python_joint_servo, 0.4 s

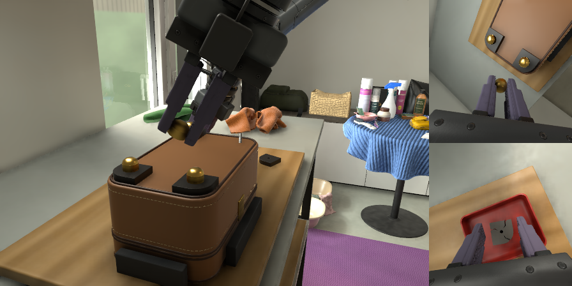R joints 32 19 -67 56 -11 -49 -88, 560 -180 69, 46 -16 -87, -33 -94 0, 53. L joints -13 -7 4 111 9 -69 84, 450 258 222, 47 1 -88, -87 -18 -46, 19. Torso joints 735. Base. Camera 342 583 319, 21 -92 -33, -97 -22 0
right.servo_j([0.557, 0.324, -1.177, 0.982, -0.189, -0.848, -1.534])
right.gripper.move(0.053)
left.servo_j([-0.230, -0.120, 0.068, 1.937, 0.160, -1.205, 1.470])
left.gripper.move(0.019)
torso.move(0.735)
base.move(0.000, 0.000, 0.000)

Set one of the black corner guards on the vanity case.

right.servo_j([0.383, 0.397, -0.876, 1.265, -0.552, -1.034, -1.375])
right.gripper.move(0.057)
left.servo_j([-0.230, -0.118, 0.067, 1.937, 0.162, -1.205, 1.470])
left.gripper.move(0.010)
